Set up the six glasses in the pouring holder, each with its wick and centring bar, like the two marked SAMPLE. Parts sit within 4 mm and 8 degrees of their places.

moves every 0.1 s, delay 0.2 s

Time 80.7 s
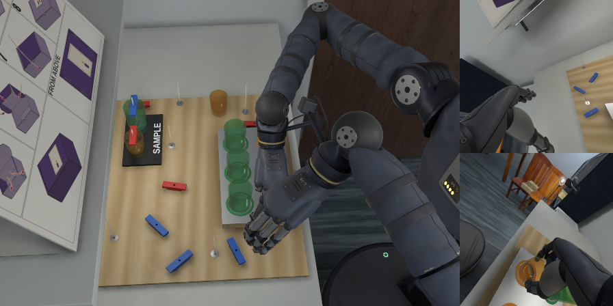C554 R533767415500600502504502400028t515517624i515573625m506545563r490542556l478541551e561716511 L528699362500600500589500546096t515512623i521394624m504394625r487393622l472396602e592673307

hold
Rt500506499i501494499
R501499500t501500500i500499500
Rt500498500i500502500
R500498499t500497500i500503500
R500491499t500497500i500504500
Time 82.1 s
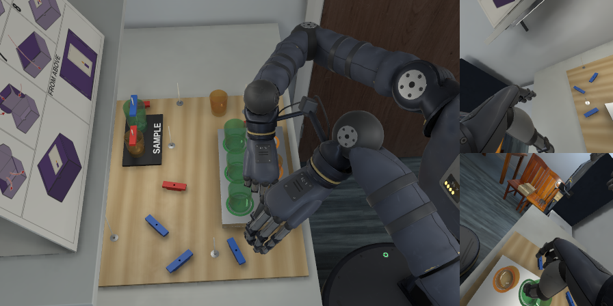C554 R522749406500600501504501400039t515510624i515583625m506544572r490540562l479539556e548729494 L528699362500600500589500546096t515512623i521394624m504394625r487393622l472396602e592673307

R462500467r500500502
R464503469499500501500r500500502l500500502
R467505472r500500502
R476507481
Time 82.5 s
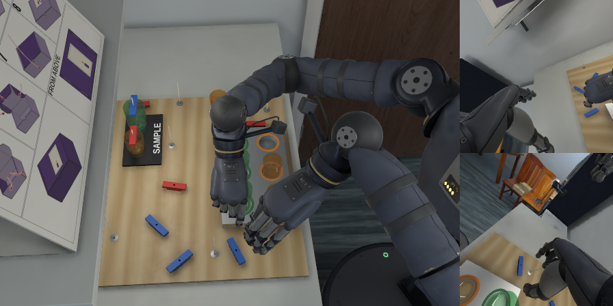C554 R506748392501600501504501400039t515510624i515584625m506544574r490540564l478539558e537733474 L528699361500600500589500546096t515512623i521394624m504394625r487393622l472396602e592673307

R486508489
R494505495
hold
hold
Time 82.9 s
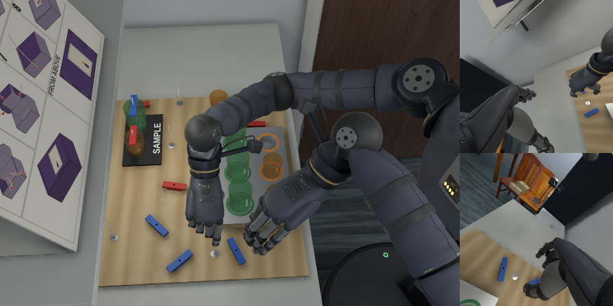C554 R497751384501600500504500400039t515510624i515584625m506544574r490540566l478539559e534734467 L528700361500600500589500546096t515512623i521394624m504394625r487393622l472396602e592673307

hold
R500504500t500504500i501495500
R500508501t500511500i501488500e501500504
R500513501t500511500i500488500
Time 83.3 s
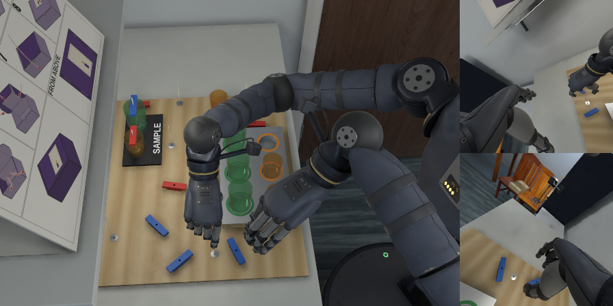C554 R497751384500600500504500400039t515510624i515583625m506544574r490540566l478539559e534734467 L528699361500600500589500546096t515512623i521394624m504394625r487393622l472396602e592673307

R500515501t500510500i500488500
R500517500t500510500i500489500
R500518500t500509500i500495500
R500516500t500508500i500495500
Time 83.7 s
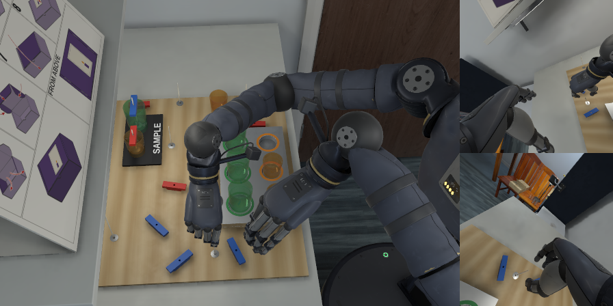C554 R497757384500600500504500400020t515521625i515570625m506544574r490540566l478539559e536736468 L528699362500600500589500546096t515512623i521394624m504394625r487393622l472396602e592673307

R500514500i500497500
R500510500t500500499i500498500
R500507500t500501500i500498500m500500499r500500499l501500499
Rt500501500r499500500l501500500
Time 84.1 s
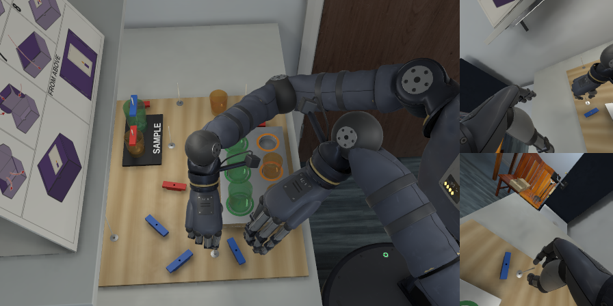C554 R497763384500600500504500400009t515530625i515563625m506544574r490540566l478539559e537738469 L528699362500600500589500546096t515512623i521394624m504394625r487393622l472396602e592673307

Rt500502500r500500499l501500499
Rm500500501r500500501l500500501
hold
hold
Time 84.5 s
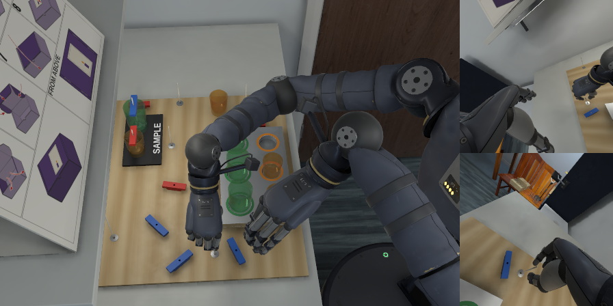C554 R497765384500600500504500400006t516531624i516562626m506544574r490540566l479539560e537739469 L528699362500600500589500546096t515512623i521394624m504394625r487393622l472396602e592673307

R501499499
hold
R501499499
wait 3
Rt499504500i500495500
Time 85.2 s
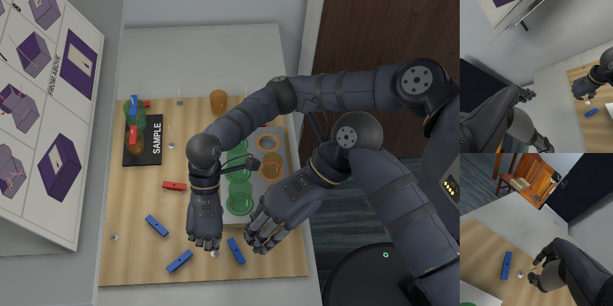C554 R497764384500600500504500400006t516531624i516562626m506544574r490540566l479539560e537739469 L528699362500600500589500546096t515512623i521394624m504394625r487393622l472396602e592673307

hold
Rt500504500i501495500
Rt500504500i501494500
Rt500504500i501495500
Rt500504500i500494499
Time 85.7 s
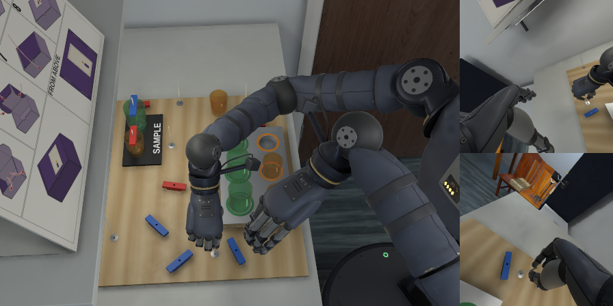C554 R497764384500600500504500400000t515536624i516557626m506544574r490540566l479539560e537739469 L528699362500600500589500546096t515512623i521394624m504394625r487393622l472396602e592673307

Rt500504500i500496499
Rt500501499i500498499m500500499r500500499l500500499
hold
Rm500500498
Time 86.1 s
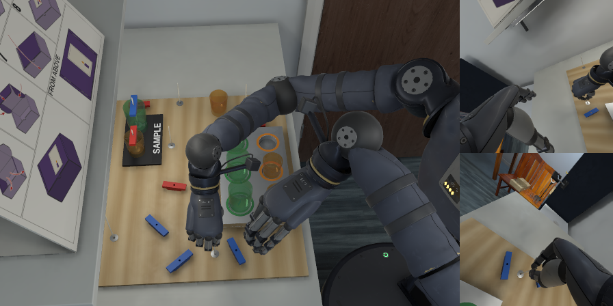C554 R497764384500600500504500400000t515538625i516553626m506544574r490540566l479539560e537739469 L528699361500600500589500546096t515512623i521394624m504394625r487393622l472396602e592673307

Rr500500499l500500499
hold
Ri500499500
R501497500
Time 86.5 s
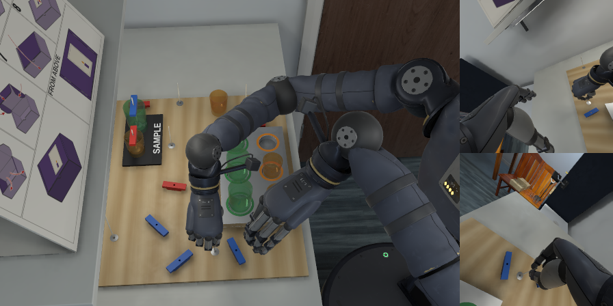C554 R497764384500600500504500400000t515537624i516553625m506544573r490540565l478539559e537739469 L528699361500600500589500546096t515512623i521394624m504394625r487393622l472396602e592673307

R501492500
R501482501
R502471502
R508464507
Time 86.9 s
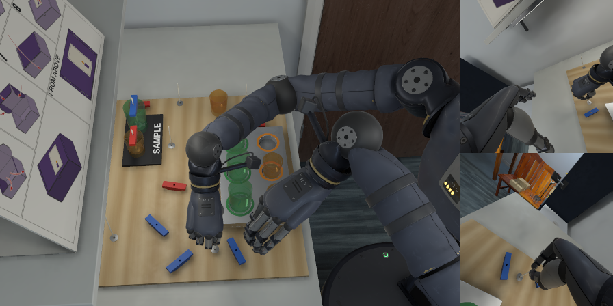C554 R497761384500600500504500400000t515538624i516553626m506544572r490540565l478539558e536737469 L528699362500600500589500546096t515512623i521394624m504394625r487393622l472396602e592673307

R517462514
R525466522501500500500
R531473527
R535479530502500499500
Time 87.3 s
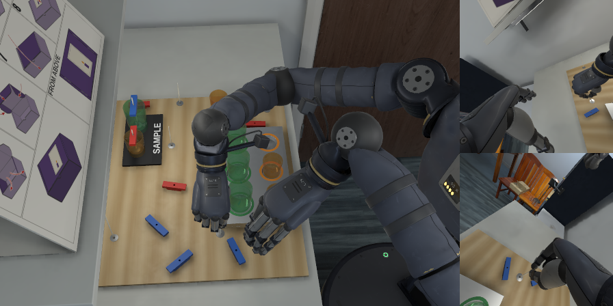C554 R504745390499600500504500400000t515538624i516553626m506544572r490540565l478539558e536732474 L528700361500600500589500546096t515512623i521394624m504394625r487393622l472396602e592673307

R536484531502500499500
R537488532502500500500
R538493533502500500500
R536499531502500499500e527478540
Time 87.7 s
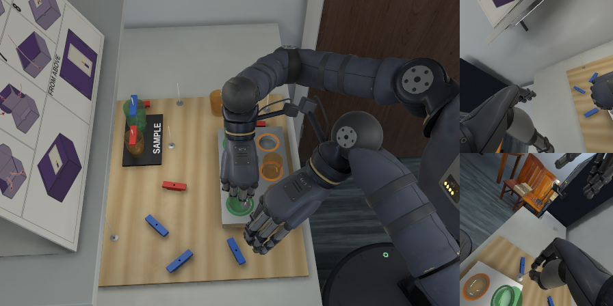C554 R519738403499600503504503400000t515538624i516553626m506544572r490540565l478539558e543727489 L528700361500600500589500546096t515512623i521394624m504394625r487393622l472396602e592673307

R531506527
R522512519501500499500
R512515510
R504513503
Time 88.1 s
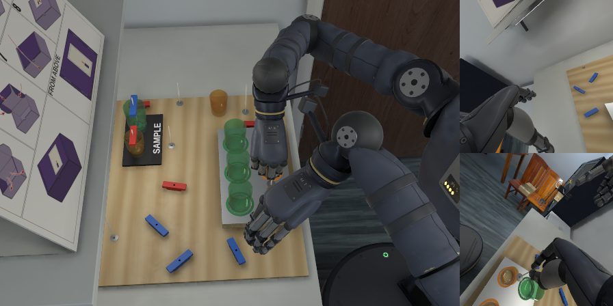C554 R532740415499600505504505400000t515538624i516553626m506544572r490540565l478539558e555717506 L528699362500600500589500546096t515512623i521394624m504394625r487393622l472396602e592673307

hold
hold
hold
hold
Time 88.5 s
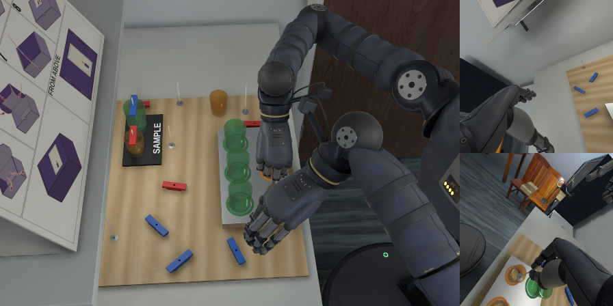C554 R533743416500600505504505400000t515538624i516553626m506544572r490540565l478539558e557716508 L528700361500600500589500546096t515512623i521394624m504394625r487393622l472396602e592673307

R500507500496500499500
R500516501492500499500
R501525502490500498500
R501530501491499499500
R500528500494500500500
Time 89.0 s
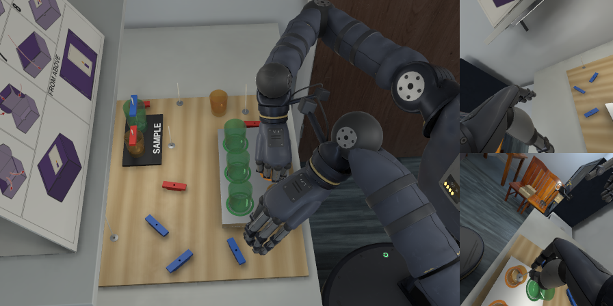C554 R533748416501600498504498400000t515538624i516553626m506544572r490540565l478539558e563708513 L528700361500600500589500546096t515512623i521394624m504394625r487393622l472396602e592673307

R500523500
R500515500
R500509500
hold
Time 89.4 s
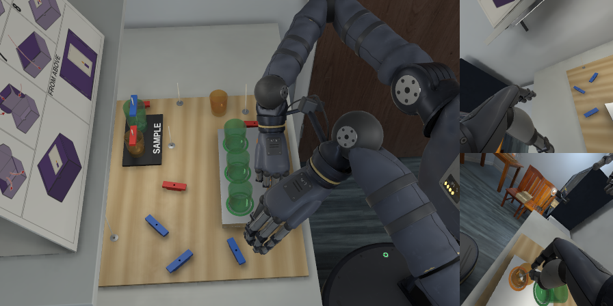C554 R533759416502600491504491401000t515538624i516553626m506544572r490540565l478539558e565705514 L528700361500600500589500546096t515512623i521394624m504394625r487393622l472396602e592673307

hold
R500500499
hold
R500500500
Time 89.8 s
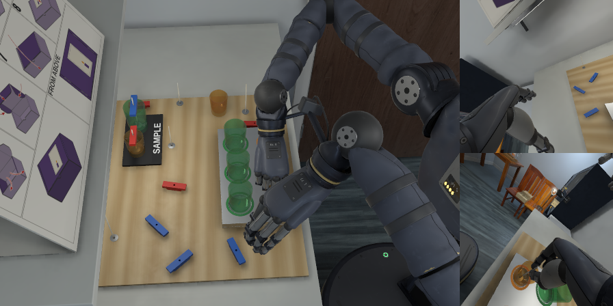C554 R533760416502600491504491401000t515538624i516553626m506544572r490540565l478539558e565706514 L528699362500600500589500546096t515512623i521394624m504394625r487393622l472396602e592673307

Rt500501500
Rt500501500i500499500
Rt500499500i500501500
Rt500498500i500502500
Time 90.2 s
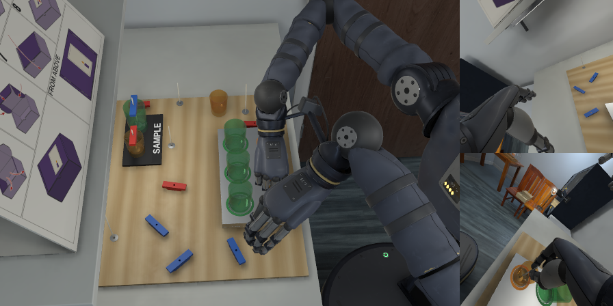C554 R533760416502600491504491401000t515537624i516553626m506544572r490540565l478539558e565706514 L528699362500600500589500546096t515512623i521394624m504394625r487393622l472396602e592673307

Rt500496500i500504500
Rt500495500i499505500
Ri499507500m500500501r500500501l500500501
hold
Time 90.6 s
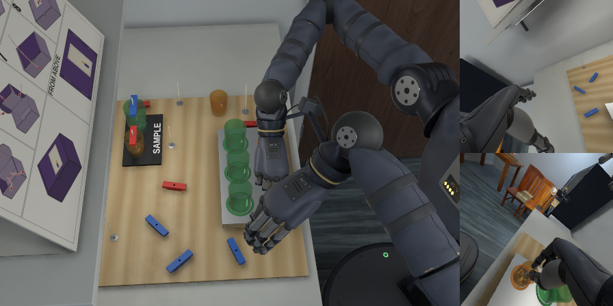C554 R533760416502600491504491401000t515535624i516556626m506544572r490540565l478539558e565706514 L528699362500600500589500546096t515512623i521394624m504394625r487393622l472396602e592673307

Rm500500501
Rm500500501
R500498500l501500500
R498492502
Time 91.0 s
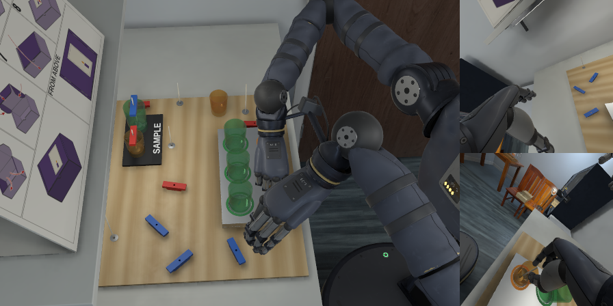C554 R533760416502600491504491401006t515532624i515561626m506544574r490540566l478539559e565706514 L528699362500600500589500546096t515512623i521394624m504394625r487393622l472396602e592673307

R493485505501501500500
R480482513501503500500
R469483522501505500500
R461487528501506500500
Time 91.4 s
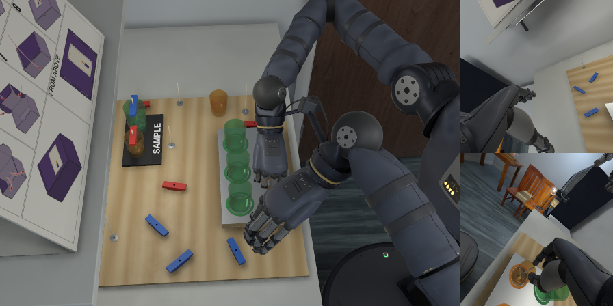C554 R531756417502600491503491400006t515532624i515562626m506544574r490540566l479539559e565703514 L528699361500600500589500546096t515512623i521394624m504394625r487393622l472396602e592673307

R457492530502506500500
R456496531502506500500
R456498531502507500500
R456500531502507501500
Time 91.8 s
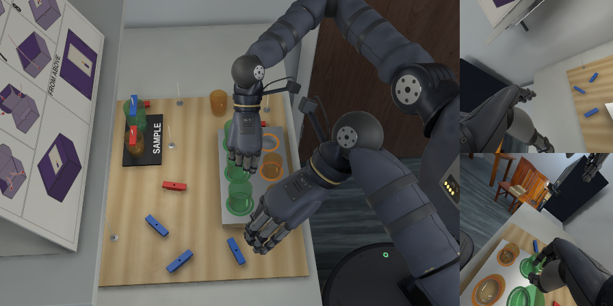C554 R514751430501600493494493400006t515532624i515562626m506544574r490540566l479539559e565704514 L528699362500600500589500546096t515512623i521394624m504394625r487393622l472396602e592673307

R457500530502506501500
R457501531503506501500
R456502531503507500500
R455503530503507500500
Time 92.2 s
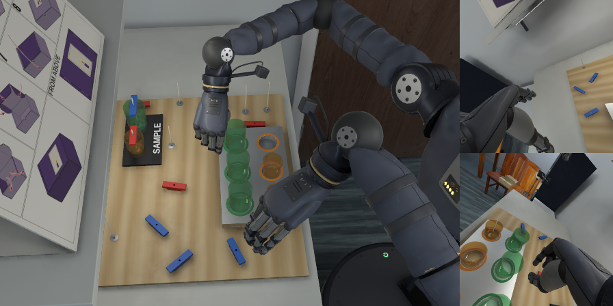C554 R495751443500600495485495401006t515532624i515562626m506544574r490540566l479539559e560714510 L528699362500600500589500546096t515512623i521394624m504394625r487393622l472396602e592673307

R456505530503507500500
R459508528502506501500
R463510525502505501500
R474511518502504500500
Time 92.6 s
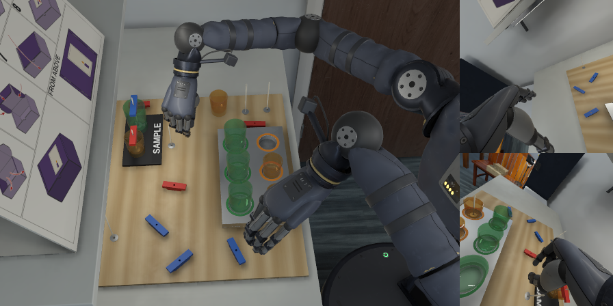C554 R475753457501600498474498403006t515532624i515562626m506544574r490540566l479539559e551723500 L528699362500600500589500546096t515512623i521394624m504394625r487393622l472396602e592673307

R486511509
R494508504502501501500
hold
hold
